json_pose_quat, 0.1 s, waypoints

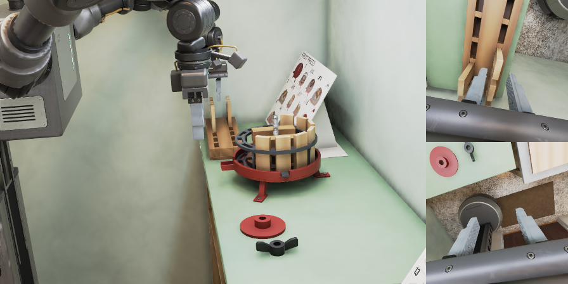R 430 -359 330, 0 0 -100, -8 -100 0, 60. L 520 486 156, 0 0 -100, -100 4 0, 32. Base. Camera 385 -1407 676, 6 94 -34, 99 -9 -6
{"right": {"position": [0.430, -0.359, 0.330], "rotation": [0.001, -0.999, 0.042, 0.000], "gripper": 0.060}, "left": {"position": [0.520, 0.486, 0.156], "rotation": [0.000, -0.694, 0.720, 0.000], "gripper": 0.032}, "base": [0.000, 0.000, 0.000]}

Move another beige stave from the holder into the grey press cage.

{"right": {"position": [0.430, -0.358, 0.330], "rotation": [-0.001, -0.999, 0.043, -0.001]}, "left": {"position": [0.519, 0.487, 0.125], "rotation": [0.002, -0.696, 0.718, 0.002]}}
